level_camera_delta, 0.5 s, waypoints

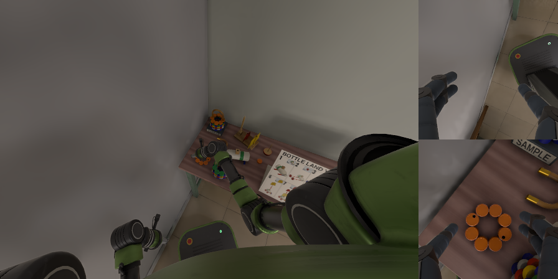R -44 876 472, -7 90 43, 97 -5 25, 100, tips 0 -59 146, 12 58 146, -12 58 146. L -257 824 27, -27 96 10, 92 29 -25, 100, tips 0 59 145, 12 -58 147, -12 -58 146. Base. Camera 1783, 0 83 55, 100 0 0

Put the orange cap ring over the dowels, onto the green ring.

R500540500500500500501t500500500i500500500m500500500 L500500500500500500501t500500500i500500499m500500500 B500500500
